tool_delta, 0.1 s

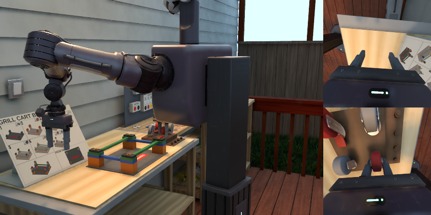R 7 499 1912, 0 100 0, 88 0 -47, 29. L -393 368 1241, 0 100 0, -90 0 45, 70. Base. Camera 564, 0 18 98, 100 0 0

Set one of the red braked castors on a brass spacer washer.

R500500494500500500496 L500500500
